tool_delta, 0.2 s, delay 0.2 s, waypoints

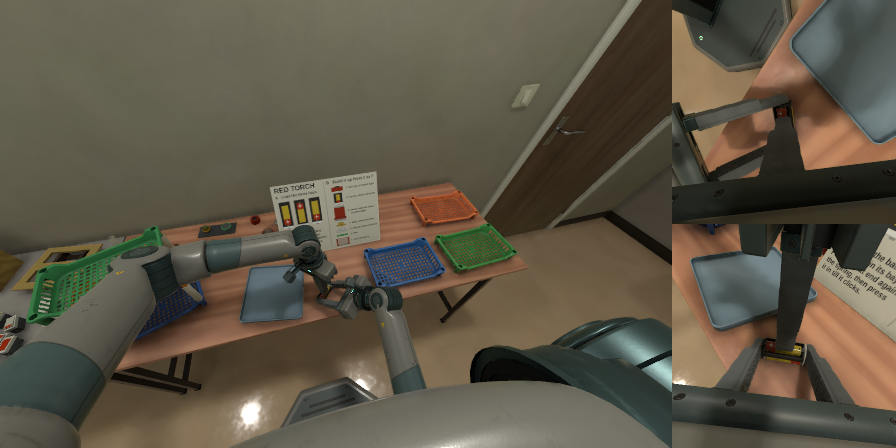R -36 754 342, -66 65 38, 50 0 87, 62. L -42 732 344, 15 99 -6, -84 16 52, 0. Base. Camera 775, 0 75 66, 100 0 0

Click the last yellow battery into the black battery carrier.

R500500500500500500490 L500500476500499500500 B500500500
